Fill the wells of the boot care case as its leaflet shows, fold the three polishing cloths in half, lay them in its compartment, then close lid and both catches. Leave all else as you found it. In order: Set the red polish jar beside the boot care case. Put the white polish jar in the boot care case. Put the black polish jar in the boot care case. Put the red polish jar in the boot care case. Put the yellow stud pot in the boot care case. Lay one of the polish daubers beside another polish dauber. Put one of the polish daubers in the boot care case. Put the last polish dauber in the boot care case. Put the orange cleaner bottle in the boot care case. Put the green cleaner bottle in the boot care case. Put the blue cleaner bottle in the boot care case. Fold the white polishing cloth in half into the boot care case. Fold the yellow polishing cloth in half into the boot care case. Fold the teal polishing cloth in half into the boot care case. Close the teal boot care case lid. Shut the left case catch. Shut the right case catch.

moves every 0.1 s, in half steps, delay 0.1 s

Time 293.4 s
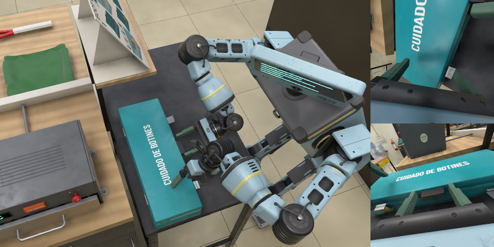C555 R513796431411530466465501594078e522740503 L518799390453586482581551531110e594754341

R503480500497504480500
R496484498492508476494
R489488496488510474500
R486492495487512472494
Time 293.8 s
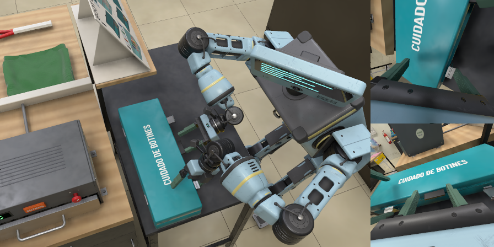C555 R513792431415541468469509595068e522739507 L518799390453586482581551531110e594754341

R486492495487512472500
R486492495487514472495
R486492495487516472500
R487492492487516472494
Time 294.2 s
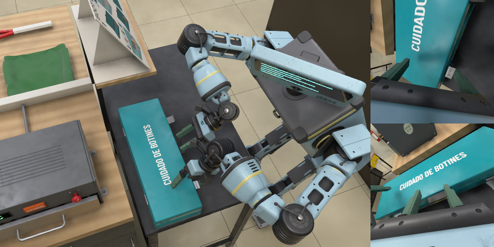C555 R510791430422555471481523595057e521740512 L518799390453586482581550531110e594754341

R487492492487516472500e500498510
R486492495488518471494e499502508
R486492495490518473500e500502503
R488492494491518474494e498504501
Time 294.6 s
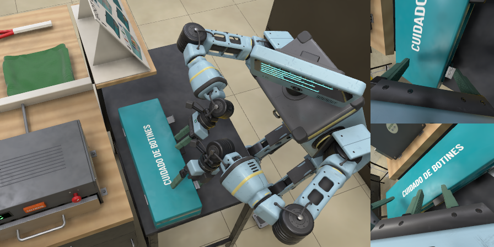C555 R508789429431568474499535594045e520741514 L518799390453586482581550531110e594754341

R488492494491520474500
R488492494491522474495
R488492494492522476500
R488492494494520475494
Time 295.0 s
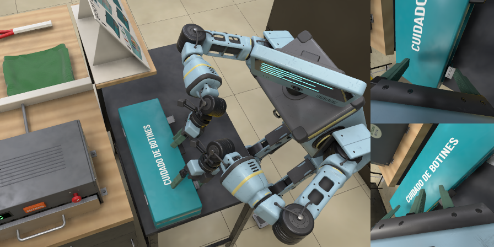C555 R505787427442579478520540590034e520742514 L518799390453586482581551531110e594754341

R488494494494522475500
R490498493495524476496
R492504489495524476500
R493508488496524478495
